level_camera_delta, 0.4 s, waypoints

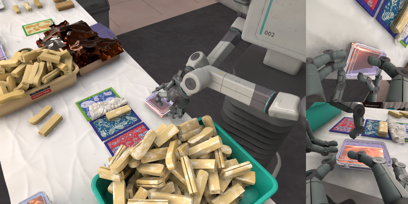R 67 804 779, -63 41 -66, -75 -8 66, 68, tips 0 -52 145, 12 -11 139, -12 78 143. L 55 803 722, -44 88 20, -77 -48 43, 40, tips 0 29 130, 12 -28 131, -12 -28 131. Camera 1641, 0 72 69, 100 -1 0

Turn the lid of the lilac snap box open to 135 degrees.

R500501500500500500485t500526498i500500500m500462507 L496499504500500500501t500501500i500500500m500500500
